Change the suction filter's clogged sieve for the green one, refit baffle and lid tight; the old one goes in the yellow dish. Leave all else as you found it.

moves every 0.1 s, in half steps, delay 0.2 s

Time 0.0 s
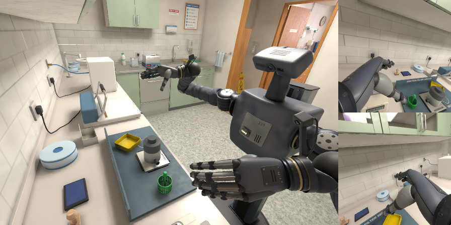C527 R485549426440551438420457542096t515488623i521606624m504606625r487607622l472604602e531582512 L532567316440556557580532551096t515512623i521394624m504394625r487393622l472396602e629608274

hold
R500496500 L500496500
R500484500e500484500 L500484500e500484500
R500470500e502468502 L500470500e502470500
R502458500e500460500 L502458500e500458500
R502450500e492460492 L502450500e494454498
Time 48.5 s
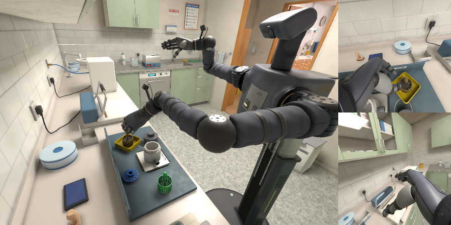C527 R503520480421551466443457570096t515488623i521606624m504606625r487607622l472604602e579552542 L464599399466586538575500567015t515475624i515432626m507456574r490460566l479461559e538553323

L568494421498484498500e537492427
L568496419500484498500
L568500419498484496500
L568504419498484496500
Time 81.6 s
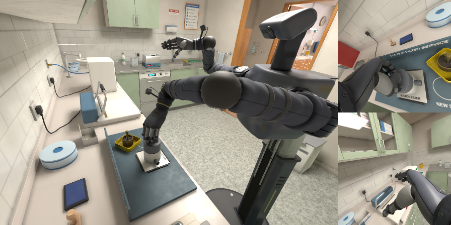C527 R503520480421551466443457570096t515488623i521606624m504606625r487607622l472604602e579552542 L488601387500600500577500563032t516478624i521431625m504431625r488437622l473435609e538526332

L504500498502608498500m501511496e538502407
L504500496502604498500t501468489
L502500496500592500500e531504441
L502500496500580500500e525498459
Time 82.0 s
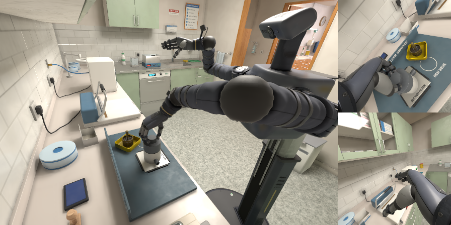C527 R503520480421551466443457570096t515488623i521606624m504606625r487607622l472604602e579552542 L488601387500600500600500496031t517477624i521430626m504431626r488437622l473436609e545527313

L502500496500572498500
L502500496502568498500
L500500496502564498500
L500500496500562498500e496566482
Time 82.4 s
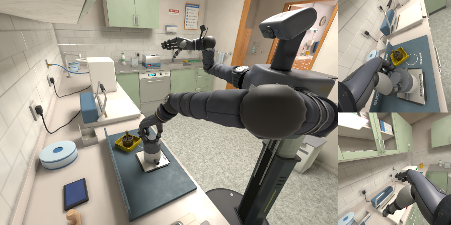C527 R503520481421551466443458570096t515488623i521606624m504606625r487607622l472604602e579552542 L489601387500600499576500435031t516476624i521430626m504430626r488437622l473436609e549529306

L500500496500568498500e492594486
L500500496502574498500e486602502
L500500496500580498500e479594526
Re500500500 L500500496500592498500
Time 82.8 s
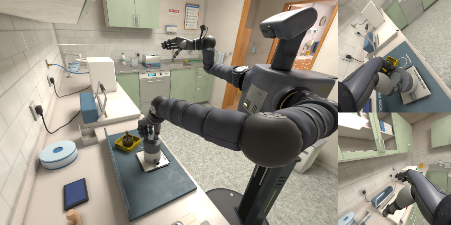C527 R503520480421551466443457570096t515488623i521606624m504606625r487607622l472604602e579552542 L489601387499600500533500406031t516477624i521430626m504430626r488437622l473436609e547546304

L498502496500604496500
L498502496498610498500
L500500496500604498500t500478494i500515496m501509497
L500500496500582498500t500493499i500504499m500503499e466488591
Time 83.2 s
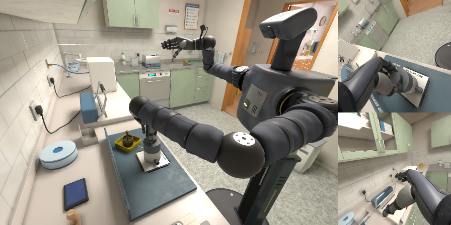C527 R503519480421551466443457570096t515488623i521606624m504606625r487607622l472604602e579552542 L489601386499600500459500409031t516476624i521430626m504430626r488437622l473436609e539555320

L500500498498556498500t500501500i500499500m500499500r500499500l500499500
L500500498498528498500t500502500i499498500m500498500r500497500l500497500
Lt500503500i500497500m500497500r500496500l500496500
Lt500504500i500496500m500496500r500494500l500494500
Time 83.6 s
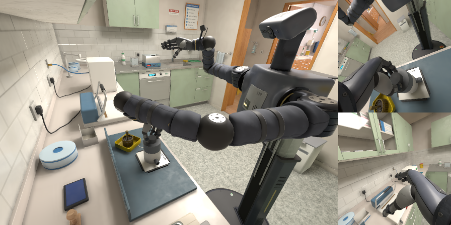C527 R503520481421551466443457570096t515488623i521606624m504606625r487607622l472604602e579552542 L489601386500600500424500435035t516478625i521428626m504429626r488437622l473435609e534553335

Lt499507500i500492500m500491500r500489500l500487500
Li500495500m500494500r500489500l500488500
Lt499503500m500497500r500491500l500491500
hold
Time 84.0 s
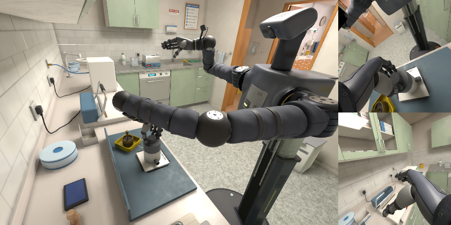C527 R503520480421551466443457570096t515488623i521606624m504606625r487607622l472604602e579552542 L489601386501600500423500436049t516485625i521421626m504421626r488426622l473422610e534553335

L502500500500484502500i500501500
L502500500500454502500
L500500496500426500500e528506415
L500500498500406500500
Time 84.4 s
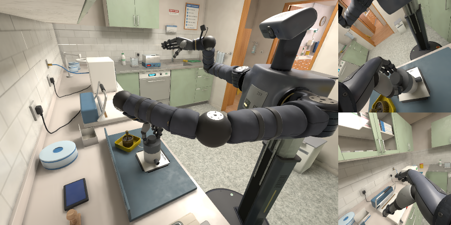C527 R503520481421551466443458570096t515488623i521606624m504606625r487607622l472604602e579552542 L489601386500600500430499429049t515485625i521421626m504421626r488421622l473419609e536554329

L502498500502398500500e546496401
L502498502502398502500
L500498502502404502500e539462431
L500498504502416500500e529430457
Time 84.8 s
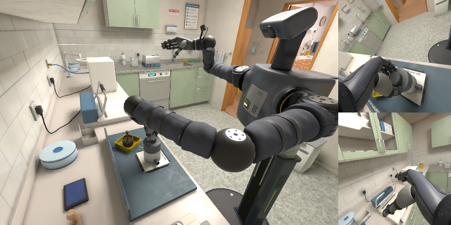C527 R503519480421551466443457570096t515488623i521606624m504606625r487607622l472604602e580551542 L489601386500600499493499400049t515485625i521422626m504421626r488421622l473419609e544553309

L500498502502426500500e520408482
L500498500502430500500
L500498500502434500500e508436506
L500500500500436500500e500436522
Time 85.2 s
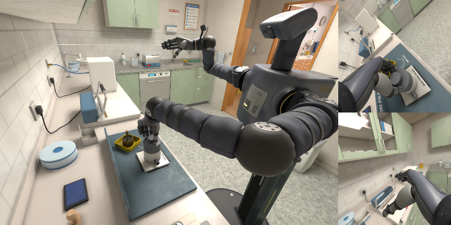C527 R503520480421551466443457570096t515488623i521606624m504606625r487607622l472604602e579552542 L489601386500600500558500418049t515485625i521422626m504421626r488421622l473419609e549537304

L500500502500436500500
L500500502500430500500
L498500500500424500500e485478536
L496498502500416500500
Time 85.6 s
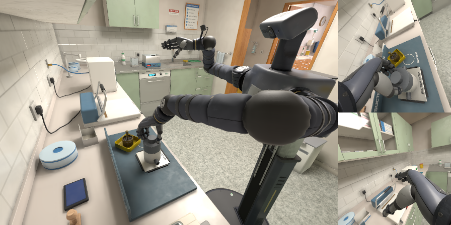C527 R503519480421551466443457570096t515488623i521606624m504606625r487607622l472604602e579552542 L489601386500600500590500456049t515485625i521422626m504421626r488421622l473419609e548526309

L498498502500404500500
L498498502500396500500e466490581
L498500502500394500500
L498500500500392500500e468504593
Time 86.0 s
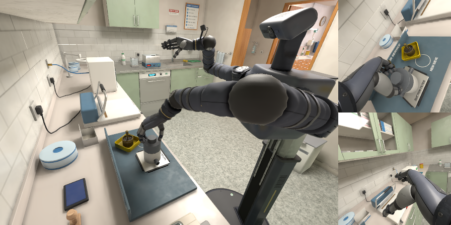C527 R503519480421551466443457570096t515488623i521606624m504606625r487607622l472604602e579552542 L488601386500600500599500515049t515485625i521422626m504421626r488421622l473419609e542523322

L500502500500392500500
L500500500500394498500
L502502500500394498500e480532580
L502502500500402498500t500495500i500506500m500506500r500505500l500504500
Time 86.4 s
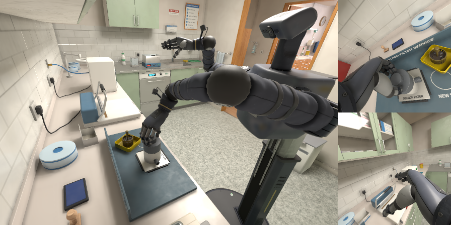C527 R503520480421551466443457570096t515488623i521606624m504606625r487607622l472604602e579552542 L488601386499600500549500587049t515485625i521422626m504421626r488421622l473419609e536527341

L502500500500424500500
L502500500500452500500t500495500i500507500m500506500r500505500
L500500498500478500500t500495500i500507500m500506500r500506500l500504500
Lt500496500i500507500m500506500r500506500l500504500
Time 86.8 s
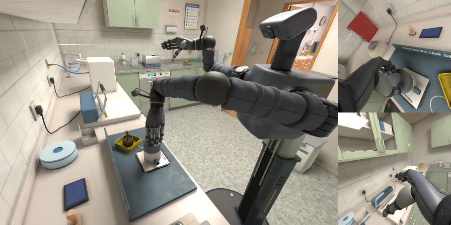C527 R503520481421551466443458570096t515488623i521606624m504606625r487607622l472604602e579552542 L488601386500600500496500600040t515481625i521427626m504426626r488426622l473423609e534533351

Lt500500499i500502499m500506499r500506500
Lm500507499r500506500l500504500
L500500500500512500500t501485497i500511497m500504498r500507500l500510500
L500500502500540500500t503469491i499519495m501507497
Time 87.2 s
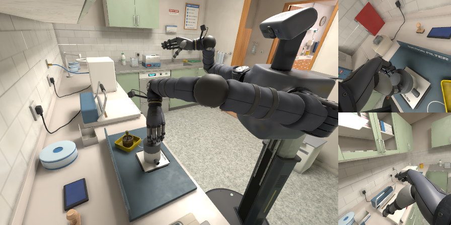C527 R503519480421551466443457570096t515488623i521606624m504606625r487607622l472604602e579552542 L488601386500600500490500600035t515481624i521430626m504431626r488432622l472427609e534533352

L500500502500568500500t504458485i499524493m501510496e509468464
L500500500500590500500t503465489i499521494m501509497
L500500500500602500500t502471491i500520494
L502500500500604500500t503468489i500522493m501510496e520474424
